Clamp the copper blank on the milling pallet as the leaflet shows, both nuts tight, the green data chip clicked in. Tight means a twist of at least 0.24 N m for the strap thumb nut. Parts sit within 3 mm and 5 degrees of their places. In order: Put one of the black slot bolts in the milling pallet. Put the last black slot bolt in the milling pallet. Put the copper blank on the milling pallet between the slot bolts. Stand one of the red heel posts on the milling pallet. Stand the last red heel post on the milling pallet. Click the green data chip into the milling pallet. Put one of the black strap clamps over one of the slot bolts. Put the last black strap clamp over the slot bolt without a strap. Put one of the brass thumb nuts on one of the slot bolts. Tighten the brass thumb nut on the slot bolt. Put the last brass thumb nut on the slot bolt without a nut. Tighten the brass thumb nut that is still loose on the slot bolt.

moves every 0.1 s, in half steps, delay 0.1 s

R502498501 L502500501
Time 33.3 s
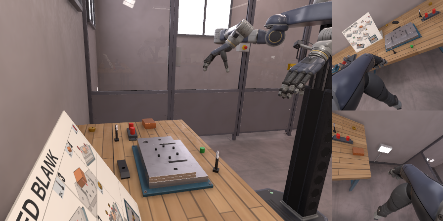C515 R568523543498600497408499539096t515488623i521606624m504606625r487607622l472604602e590477612 L615534444492599507589504546096t515512623i521394624m504394625r487393622l472396602e683550455

B502500500
B508499499
B517497499
B525496498
B533495497
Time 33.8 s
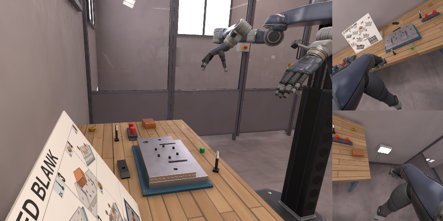C515 R564523543497600497408499539096t515488623i521606624m504606625r487607622l472604602e586477612 L611534444492599507589504546096t515512623i521394624m504394625r487393622l472396602e680550455

L496500499 B539493497
B545492497
R502500501 B549492496
B553492496
B555491496
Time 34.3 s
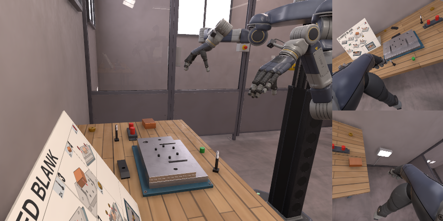C515 R536523542498600497408499540096t515488623i521606624m504606625r487607622l472604602e559477610 L581534442492599507589504545096t515512623i521394624m504394625r487393622l472396602e650549452

B556491496
B555491496
B553491496
B550492496
B546493496
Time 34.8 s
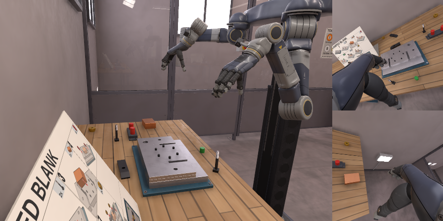C515 R506523541498600497409499542096t515488623i521606624m504606625r487607622l472604602e530477609 L550534441493599507590503543096t515512623i521394624m504394625r487393622l472396602e619550449

B541493497
B535494497
B528496498
B520497498
B512498499
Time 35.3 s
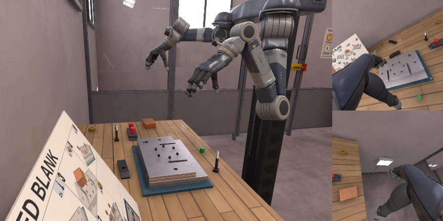C515 R488523541498600497410499543096t515488623i521606624m504606625r487607622l472604602e513477609 L531534440493599507590503543096t515512623i521394624m504394625r487393622l472396602e600550448

hold
hold
hold
hold
hold
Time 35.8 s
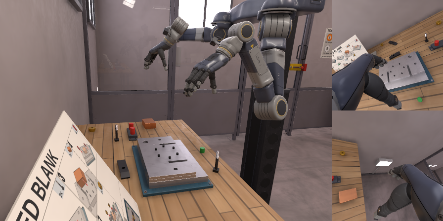C515 R488523541497600497410499543096t515488623i521606624m504606625r487607622l472604602e512477609 L531534440492599507590504543096t515512623i521394624m504394625r487393622l472396602e599550448

hold
L502500501
hold
hold
hold
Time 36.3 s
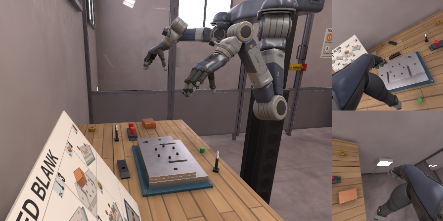C515 R488523541498600497410499543096t515488623i521606624m504606625r487607622l472604602e512477609 L530534440493599507590504542096t515512623i521394624m504394625r487393622l472396602e599550448

hold
Lr500504501
Li501500500m501500500r500524499l501512505
Li502500500m502500500r501558481l505543504
Li502500500r502559455l507563480
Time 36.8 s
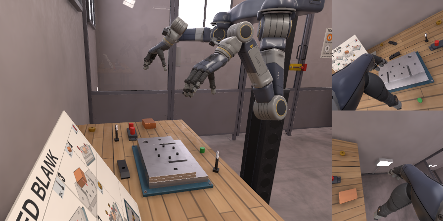C515 R487523541498600497410499543096t515488623i521606624m504606625r487607622l472604602e512477609 L530534440493599507590504543096t515512623i522395624m505394625r487423619l474413608e599550448

Lr502537451l505550456
Lr502511468l503522458
Lr501501489l501502478
Ll500498493
L505498496500502500500t500495501i500509501m500506500r500499495l500499496
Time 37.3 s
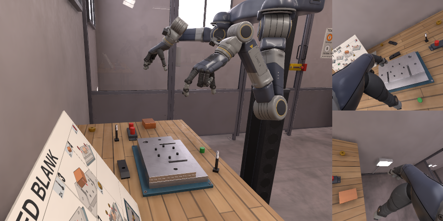C515 R488523541498600497410499543096t515488623i521606624m504606625r487607622l472604602e512477609 L530534440493599507590504543096t515512623i523394624m506394625r490460571l479462563e599550448

L512496484499508502500t500488501i500515501m500512500l500499497
L520492470497514500500t500488501i501514500m500512500
L528492456496520502500t500487500i501511500m500512500
L535496446496526502500t500488500i500512500m500512500
L535514446496530502500t500487500i500513500m500512500
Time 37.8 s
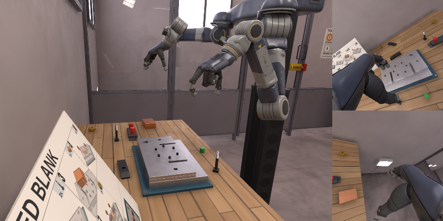C515 R488523541498600497410499543096t515488623i521606624m504606625r487607622l472604602e512477609 L536533431492600506596506528067t515495624i524415625m506411625r490460566l479461560e602549446

L530534452495532504500t500487500i500512500m500512500
L524554463496532505500t500489500i500512500m500512500
L520568473495532504500t500490500i500507500m500512500
L517574477495534504500t500491500i500505500m500510500
L515576479494534505500t500496500i500503500m500505500
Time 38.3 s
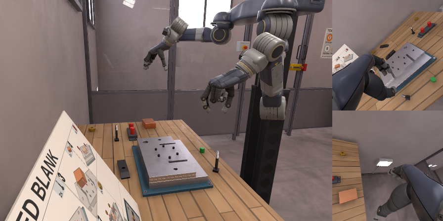C515 R488523541498600497410499543096t515488623i521606624m504606625r487607622l472604602e512477609 L541546421491599505600509501035t515479624i524430625m506429625r490460566l479461560e606552456

L517578477495532506500t500497500m500503500
L515578479496532505500
L514570481496530505500t501490498i499505499m500506498r500500498l500500499
L512560484496524502500t500499500i500501500m500501500r500501500l501500500
L507548490496514502500t499500500i500499500m500499500r500500501
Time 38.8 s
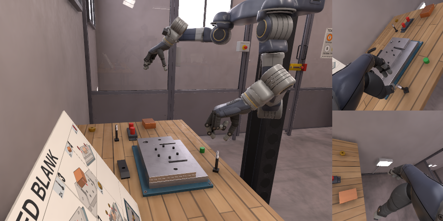C515 R488523540498600497410499543096t515488623i521606624m504606625r487607622l472604602e512477609 L545567415487599505595514471021t516471624i523435625m506436624r490460565l479461559e606553463

L504534495499508502500t499503501r500500501l500500501
L503516500i500499500
hold
hold
hold
hold
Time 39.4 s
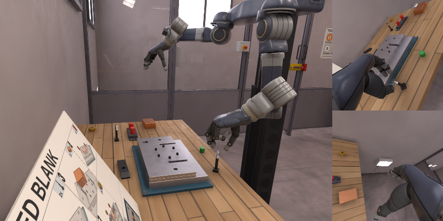C515 R488523540497600497410499543096t515488623i521606624m504606625r487607622l472604602e512477609 L545573414487599505593514466025t515473625i524433625m506433625r490460566l478461560e606553463

hold
L503498502
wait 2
L500508500500506500500
L497518500500512500500
L497530500500514500500
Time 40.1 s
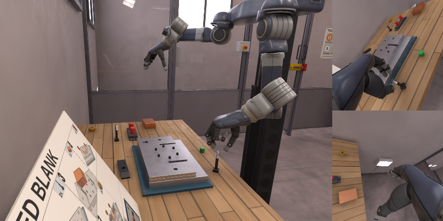C515 R488523541497600497410499543096t515488623i521606624m504606625r487607622l472604602e512477609 L545575415487599506591514462025t515473625i524433625m506433625r490460566l478461560e606553462

L497538500500512500500
L500544500
L500544500
L502536501499500502500
L502526501
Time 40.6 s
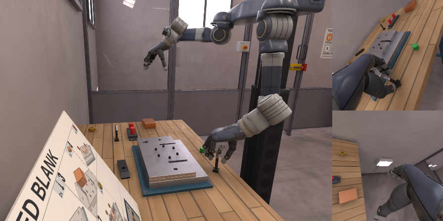C515 R488523540498600497410499543096t515488623i521606624m504606625r487607622l472604602e512477609 L544586414488599507589514457025t515473625i524433625m506433625r490460566l478461560e606553462

L503514500
hold
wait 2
Lt500494500i500504500m500504500
hold
Lt500494500i500505500m500505500
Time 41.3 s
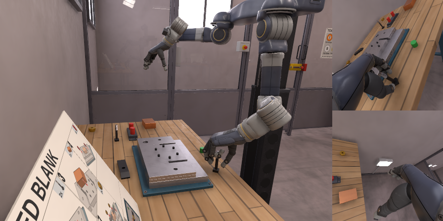C515 R488523540498600497410499543096t515488623i521606624m504606625r487607622l472604602e512477609 L544588414487599506589514457023t515472625i524434625m506434625r490460566l478461560e606553463

Lt500495500i500505500m500505500
Lt500495500i500505500m500505500
Lt500495500i500505500m500505500
Lt500495500i500505500m500505500
Lt500495500i500505500m500505500
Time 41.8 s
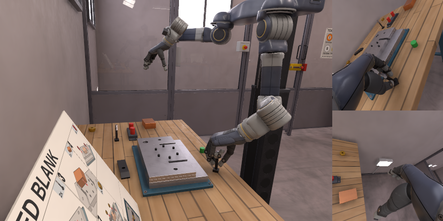C515 R488523540497600497410499543096t515488623i521606624m504606625r487607622l472604602e512477609 L544588414487599506589514457007t515464625i524442625m506442625r490460566l478461560e606553463

Lt500500499i500506500m500505500
Lt500496499i500502500m500501500
Lt501492498i499502499m500501499r500500498l500500498
Lr500500497
Lm500502499r500500497l501500497
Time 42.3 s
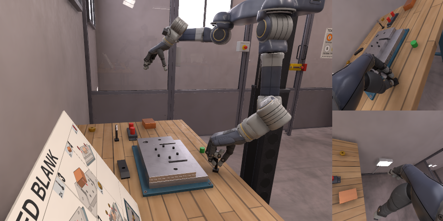C515 R488523540498600497410499543096t515488623i521606624m504606625r487607622l472604602e512477609 L544588414487599506589514457002t515462625i524445626m506445626r490460566l478461560e606553463

Lt500495498i499504498m500503498r500500497
Lr500499498l501499498
hold
hold
L499482502500498500500
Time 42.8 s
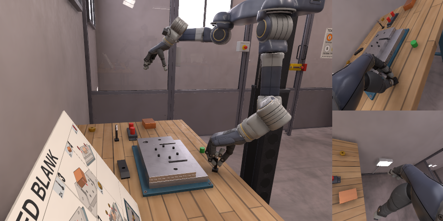C515 R488523540498600497410499543096t515488623i521606624m504606625r487607622l472604602e512477609 L544588414487599506589514457001t515461625i524445625m506445625r490459562l479460556e606553463

L494464501500494500500
L484454498500486500500
L474450498500478500500e505500496
L465448497500470500500
L459452495500468500500
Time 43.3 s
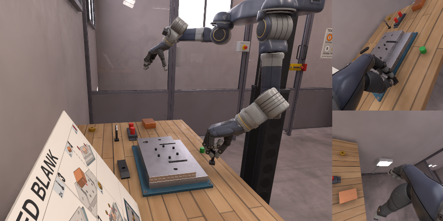C515 R488523540497600497410499543096t515488623i521606624m504606625r487607622l472604602e512477609 L541579414487599505593514466000t515460624i524445625m506446625r490459562l479460556e606553463

L448472494500468500500
L442496492499470502500
L452520494499478502500
L471536499498486499500
L488536499
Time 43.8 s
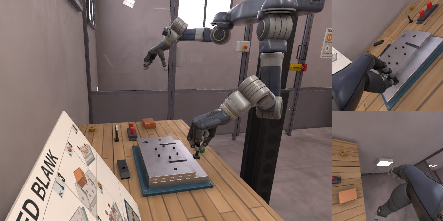C515 R487523540497600497410499543096t515488623i521606624m504606625r487607622l472604602e512477608 L527575412486599501599514493000t515460624i524445625m506446625r490459562l479460556e605553462

L500526500499498502500
L502512501
hold
L504506501
L504506501
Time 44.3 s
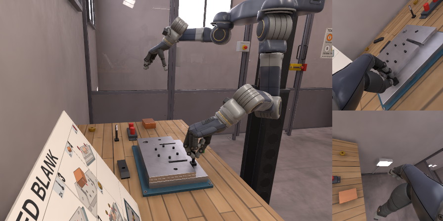C515 R488523541497600497410499543096t515488623i521606624m504606625r487607622l472604602e512477609 L525580412486599500599514496000t514460624i524445625m506446624r490459562l479460556e605553464

hold
L502506501502504501500
L501506498501508506500
L501506498501512506500
L501506498502514507500
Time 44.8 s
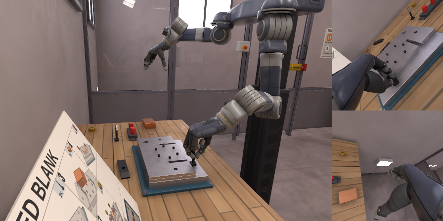C515 R488523541497600497410499543096t515488623i521606624m504606625r487607622l472604602e512477608 L525580412483599501598517492000t515460624i524445625m506446624r490459562l479460556e605553463

L500506497501512508500
L500506497501508508500
L500506497501506508500
L498506499501502508500
L497508498501500506500
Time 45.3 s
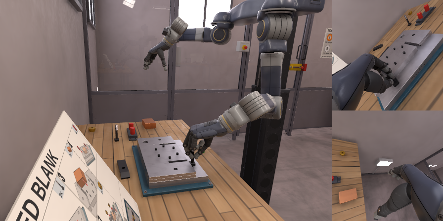C515 R488523541497600497410499543096t515488623i521606624m504606625r487607622l472604602e512477608 L524580411476597503596524484000t515460624i524445625m506446624r490459562l479460556e605553461

L497508498501500506500
hold
L501506498
L501506498500498500500
L500506500
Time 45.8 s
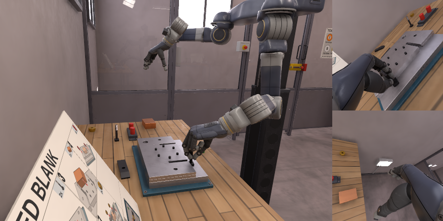C515 R488523541497600497410499543096t515488623i521606624m504606625r487607622l472604602e512477608 L523581411473596504595528485000t515460624i524445625m506446624r490459562l479460556e605553462

L500506500500496500500
hold
L500506500501496498500
L500506500501496498500
L500506500500496500500
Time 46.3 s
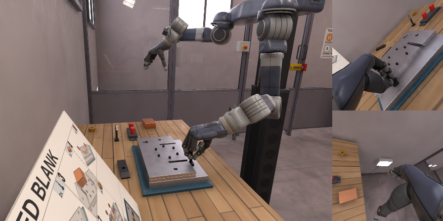C515 R488523541497600497410499543096t515488623i521606624m504606625r487607622l472604602e512477608 L523581411473596503596527489000t515460624i524445625m506446624r490459562l479460556e605553463

L500506500500496500500
L497506500498494499500
L497506500498492499500
L499506502500492500500
L500506500500490500500
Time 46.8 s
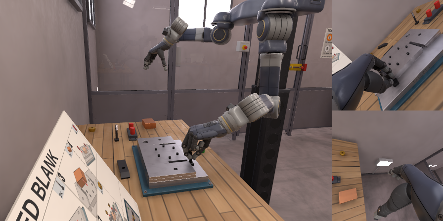C515 R488523541497600497410499543096t515488623i521606624m504606625r487607622l472604602e512477608 L522581411473596501596527494000t515460624i524445625m506446624r490459562l479460556e605553466

L500506500500490500500
L502504501500490500500
L499504502500490500500
L499504502500490500500
L499506502501490498500
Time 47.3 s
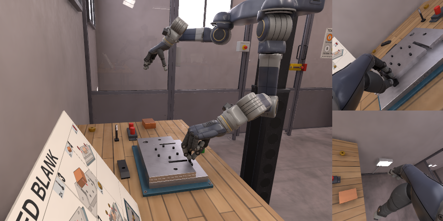C515 R488523541497600497410499543096t515488623i521606624m504606625r487607622l472604602e512477608 L522581411472596498596528504000t515460624i524445625m506446624r490459562l479460556e605553471

L497506500501492498500
hold
hold
hold
L497506500
L494506498
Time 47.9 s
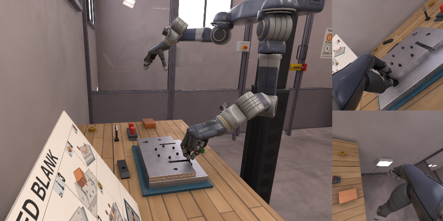C515 R488523541497600497410499543096t515488623i521606624m504606625r487607622l472604602e512477608 L521581411473596498596527508000t515460624i524445625m506446624r490459562l479460556e605553472

L490506497
L490504497
L490504497
L491504498
hold
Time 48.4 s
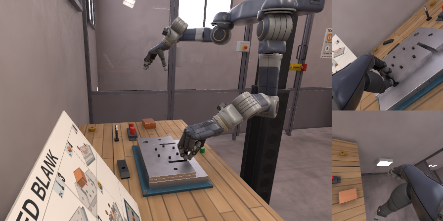C515 R488523541497600497410499543096t515488623i521606624m504606625r487607622l472604602e512477608 L518581410473596498596527508000t515460624i524445625m506446624r490459562l479460556e605553469

hold
hold
L490504497
L479504495
L473504493
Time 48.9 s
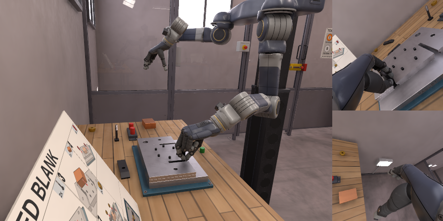C515 R488523541497600497410499543096t515488623i521606624m504606625r487607622l472604602e512477608 L516581410473596498596527508000t515460624i524445625m506446624r490459562l479460556e605553467

L469504492
L468504494
L470504493e499494464
L478504493
L486504495
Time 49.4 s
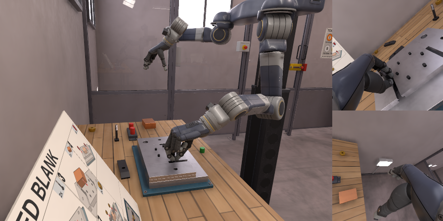C515 R488523541497600497410499543096t515488623i521606624m504606625r487607622l472604602e512477609 L507581408473596498596527508000t515460624i524445625m506446624r490459562l479460556e604552457

L493504500
hold
L498504499
hold
L500500500
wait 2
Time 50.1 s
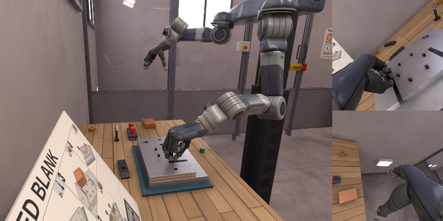C515 R488523541497600497410499543096t515488623i521606624m504606625r487607622l472604602e512477608 L507581408473596498596527508000t514461624i524446625m506447624r490459562l479460556e604552456

hold
Lt501493499i500502500r500500499l500500499
L500502500t501496499i500499500m500498501r499500500
L498504499t501504499i500493500m501492501r500500502l500500502
L498506499t501510499i501489500m500487501l500502503
Lt500511499i501489500m500488500r500500502
Lt500511500i500493500m500493500r500500502l500500502
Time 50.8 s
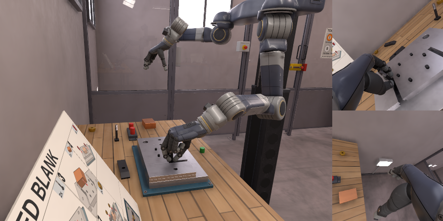C515 R488523541497600497410499543096t515488623i521606624m504606625r487607622l472604602e512477609 L506581407473596498596527508010t515465624i524440625m506440625r490459563l479460557e604552456

Lt500510501i499497500r500500502l500500501
Lt500510501
Lt500509501r500501501
L504488501t500508502
L504468501t500508502r500500501
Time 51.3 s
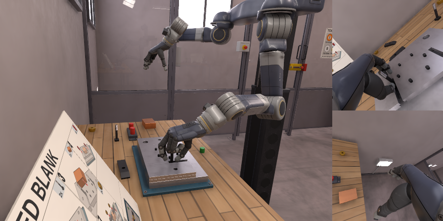C515 R488523541497600497410499543096t515488623i521606624m504606625r487607622l472604602e512477609 L506581408473596498596527508026t515474623i524433625m506433625r490460566l478461559e604552456

L502450501t500501501
L498440506t500495500
L480446527498498499500
L458458551500496497500
L443472567501494496500
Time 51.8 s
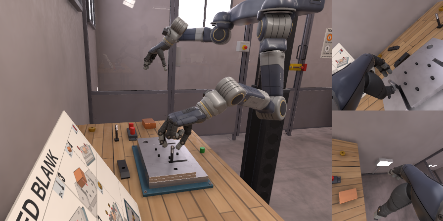C515 R488523540497600497410499543096t515488623i521606624m504606625r487607622l472604602e512477609 L504569410473596497596527509027t515475625i524433625m506433625r490460566l478461559e603551453

L436482574501494496500
L436490577501494496500
L436494577501494496500
L435496579500494497500
L435498579501494498500e447482474
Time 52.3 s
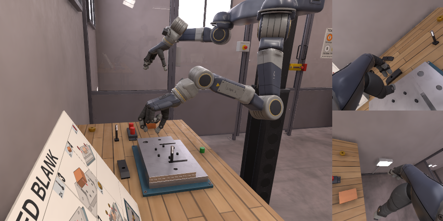C515 R487523541497600497410499543096t515488623i521606624m504606625r487607622l472604602e512477608 L487565430478598497597522514026t515474625i524433625m506433625r490460566l478461559e594549448

L436500577502494497500
L436498577501494496500
L435498579501494496500
L436500577501494498500
L437504575501494498500
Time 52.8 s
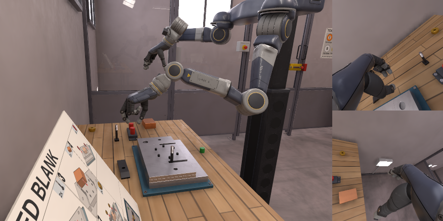C515 R487523541497600497410499543096t515488623i521606624m504606625r487607622l472604602e512477608 L467565453483598496596517520026t515474625i524433625m506433625r490460566l478461559e572542444

L437506575502494497500
L442512569502494497500
L451520561501494498500
L466526542
L483530523500498500500
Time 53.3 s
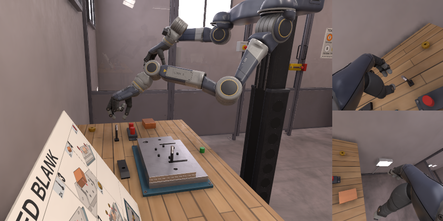C515 R487523541497600497410499543096t515488623i521606624m504606625r487607622l472604602e512477609 L452568470486599496596514525026t515474625i524433625m506433625r490460566l478461559e557534450

L495520506
hold
L504500498
hold
hold
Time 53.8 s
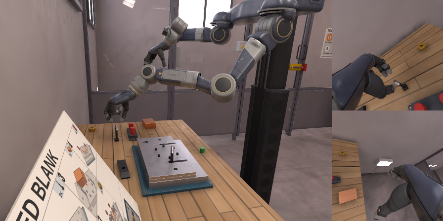C515 R488523541497600497410499543096t515488623i521606624m504606625r487607622l472604602e512477609 L449573474487599496596514526026t515474625i524433625m506433625r490460566l478461559e555533453

hold
hold
L504500498
hold
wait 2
L502508501500494500500
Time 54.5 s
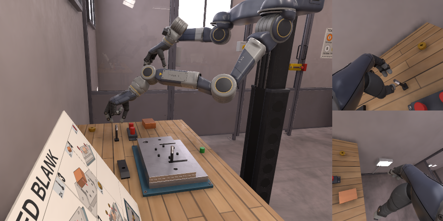C515 R488523541498600497410499543096t515488623i521606624m504606625r487607622l472604602e512477609 L449573473487599496596514526026t515474625i524433625m506433625r490460566l478461559e555534453

L500520503500488500500
L500532503500488500500
L500540503500492500500e492496507
L503544500500494500500
L501542498
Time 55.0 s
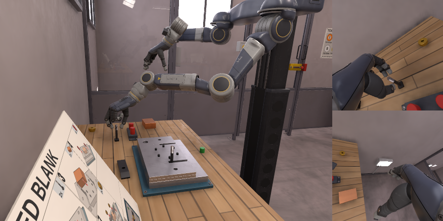C515 R487523541498600497410499543096t515488623i521606624m504606625r487607622l472604602e512477609 L449581474487599495593514534026t515474625i524433625m506433625r490460566l478461559e554533455

L503536500
L503524500
L503512500
hold
hold
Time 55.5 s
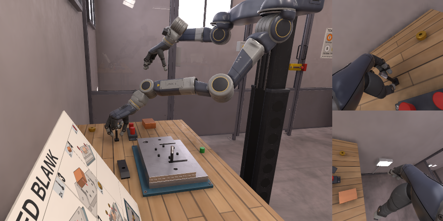C515 R488523541498600497410499543096t515488623i521606624m504606625r487607622l472604602e512477609 L449588474487599495593514535026t515474625i524433625m506433625r490460566l478461559e554534456

hold
Lt500494499i500504500m500504500
Lt500494499
L503498500t500495500i500504500m500504500
Lt500497500i500505500m500504500
Lt500498500m500504500
Lt500496500i500505500m500504500
